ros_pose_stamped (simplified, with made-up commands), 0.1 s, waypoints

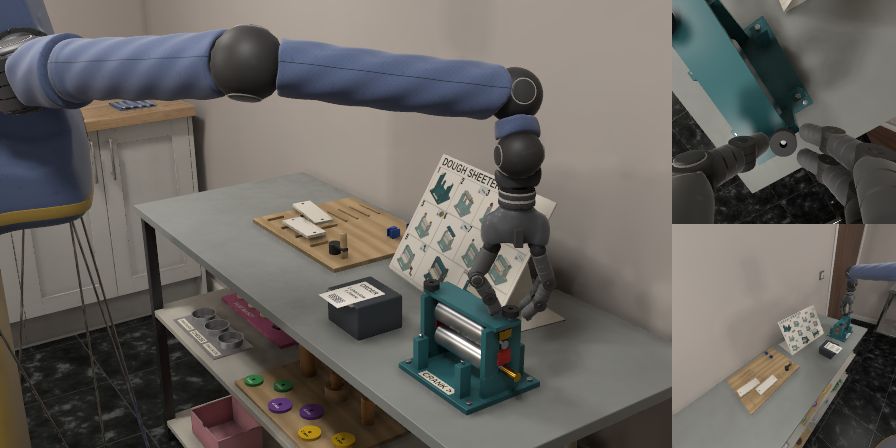R 838 -813 176, -1 0 -100, 94 -34 -1, 30, tips 0 -27 177, 15 25 178, -15 25 178. Base. Camera 194 -2004 812, 26 90 -34, 96 -28 -3
pose: {position: {x: 0.8377, y: -0.8128, z: 0.1764}, orientation: {x: -0.820, y: -0.572, z: 0.003, w: 0.003}}
gripper: {position: 0.0303}
thumb: {thumb_x: 0.0000, thumb_y: -0.0274, thumb_z: 0.1765}
index: {index_x: 0.0152, index_y: 0.0253, index_z: 0.1780}
middle: {middle_x: -0.0152, middle_y: 0.0255, middle_z: 0.1782}
base: {forward: 0.0000, left: 0.0000, turn_left: 0.000}

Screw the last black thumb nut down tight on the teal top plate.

pose: {position: {x: 0.8377, y: -0.8127, z: 0.1761}, orientation: {x: -0.553, y: -0.833, z: 0.003, w: 0.003}}
gripper: {position: 0.0297}
thumb: {thumb_x: 0.0000, thumb_y: -0.0274, thumb_z: 0.1764}
index: {index_x: 0.0152, index_y: 0.0251, index_z: 0.1779}
middle: {middle_x: -0.0152, middle_y: 0.0259, middle_z: 0.1782}
base: {forward: -0.0001, left: 0.0000, turn_left: -0.001}
